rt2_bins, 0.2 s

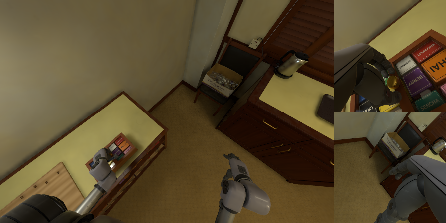R 350 -270 1103, 0 0 -100, 100 0 0, 96, tips 15 -12 123, 26 105 124, 5 106 125, -16 106 122, -40 102 103. L 179 426 967, 3 0 -100, -40 -92 -2, 39, tips 15 -20 125, 23 -73 126, 5 -74 125, -11 -40 65, -27 -38 59. Base. Camera 221 22 1783, 44 16 -88, 34 -94 0

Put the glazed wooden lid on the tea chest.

0 128 128 128 128 128 128 0 128 128 128 128 128 128 128 128 128 128 128 128 128 128 128 128 128 130 128 128 128 152 128 128 128 128 128 128 128 128 128 128 128 128 128 128 128 128 128 128
